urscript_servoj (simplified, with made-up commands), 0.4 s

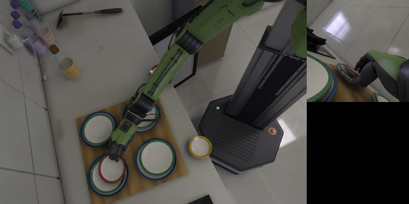R joints -3 33 70 13 33, 546 -424 462, 69 -5 -72, 72 -5 70, 23, tips 15 28 124, 23 66 125, 6 66 126, -10 40 66. Torso joints 792. Base. Camera 570 -157 1254, -31 -29 -90, -48 87 -11
servoj([-0.0516, 0.5776, 1.2147, 0.2323, 0.5825])
rq_move(194)
set_thumb([0.015, 0.028, 0.124])
set_index([0.023, 0.066, 0.125])
set_middle([0.006, 0.066, 0.126])
set_ring([-0.010, 0.040, 0.066])
set_torso([0.792])
set_base([0.000, 0.000, 0.0000])

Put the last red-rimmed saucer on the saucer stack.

servoj([-0.0177, 0.5512, 1.1681, 0.2384, 0.5569])
set_base([0.000, 0.000, 0.0001])
